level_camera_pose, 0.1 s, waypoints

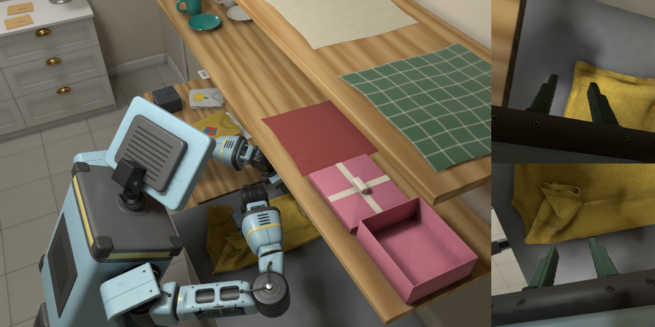R -13 1284 965, -5 99 14, 91 -1 41, 46. L 112 1384 1257, 39 91 16, 41 -1 -91, 45. Base. Camera 1449, -2 71 71, 100 2 0
R497821491495599514591499541046 L528846564539591516541499409045 B500500500

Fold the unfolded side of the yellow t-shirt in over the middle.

L528846565538591515541498409045 B500540499
